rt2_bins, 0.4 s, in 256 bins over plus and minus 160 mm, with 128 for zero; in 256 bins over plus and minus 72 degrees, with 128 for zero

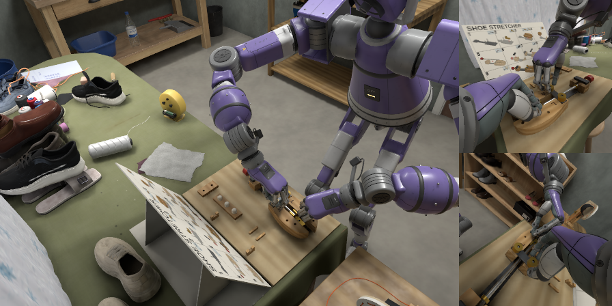R 488 -54 802, 1 3 -100, -2 100 3, 25, tips 15 27 124, 24 66 126, 6 66 125, -10 40 66. L 458 35 801, -11 -48 -87, -88 45 -14, 0, tips 15 -42 124, 22 -51 126, 4 -50 125, -11 -45 118. Base. Camera 1008 325 1595, -50 -53 -68, -67 74 -8

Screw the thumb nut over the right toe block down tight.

0 128 128 128 128 129 208 189 128 128 128 128 128 128 128 128 128 128 128 128 128 128 128 128 128 128 255 128 128 128 128 128 128 128 128 128 128 128 128 128 128 128
